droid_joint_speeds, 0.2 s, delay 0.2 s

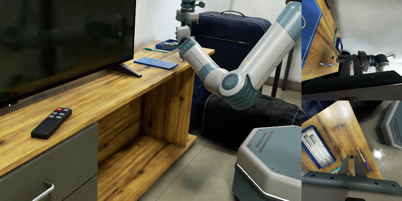R joints 95 17 -116 85 97 -66 10, 650 -72 39, 0 0 -100, -82 57 0, 20. L joints 21 34 -38 109 88 -17 55, 633 41 114, 57 -82 0, 17 12 98, 11. Torso joints 441. Base. Camera -54 1576 453, 43 -82 -37, -87 -49 6

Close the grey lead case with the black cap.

[0.00, 0.00, 0.00, 0.00, 0.00, 0.00, 0.00, 0.84, 0.01, -0.02, -0.01, 0.00, -0.06, 0.01, 0.05, 1.00, 0.000, 0.000, 0.000, 0.00]
